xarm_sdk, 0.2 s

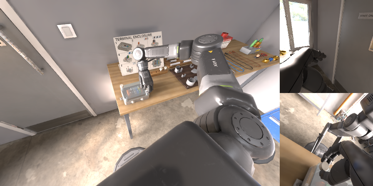R 374 -304 90, 0 0 -100, -97 24 0, 17, tips 14 29 124, 25 61 125, 6 61 125, -10 43 56, -22 42 51. L 294 444 448, 74 -9 -66, -40 -86 -33, 96, tips 15 12 123, 21 -106 124, 4 -106 125, -13 -107 122, -28 -104 102. Base. Head -32 50. Camera 59 -40 554, 53 -34 -78, -54 -84 1
right.set_servo_cartesian([374.5, -303.5, 89.7, 179.9, -0.3, -103.9])
right.set_gripper_position(151)
right.move_thumb(14.1, 29.3, 124.3)
right.move_index(24.5, 61.3, 125.0)
right.move_middle(6.3, 61.2, 125.2)
right.move_ring(-10.2, 42.7, 56.0)
right.move_little(-21.9, 41.8, 50.9)
left.set_servo_cartesian([294.2, 444.4, 448.1, -153.6, -42.3, -43.3])
left.set_gripper_position(850)
left.move_thumb(15.0, 12.0, 123.1)
left.move_index(21.1, -105.6, 124.2)
left.move_middle(4.0, -106.2, 125.3)
left.move_ring(-12.6, -106.9, 121.5)
left.move_little(-28.2, -104.4, 102.2)
base.move(0.0, 0.0, 0.0)
head.move(-32.3, 50.5)

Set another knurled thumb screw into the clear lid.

right.set_servo_cartesian([374.6, -303.5, 88.6, 180.0, -0.3, -130.9])
right.set_gripper_position(17)
right.move_thumb(15.9, 44.6, 120.2)
right.move_index(22.9, 53.9, 122.6)
right.move_middle(6.0, 54.3, 122.6)
right.move_ring(-10.5, 42.2, 55.8)
right.move_little(-21.2, 41.0, 51.6)
left.set_servo_cartesian([294.1, 444.1, 448.3, -153.6, -42.3, -43.3])
base.move(0.1, -0.2, 0.0)
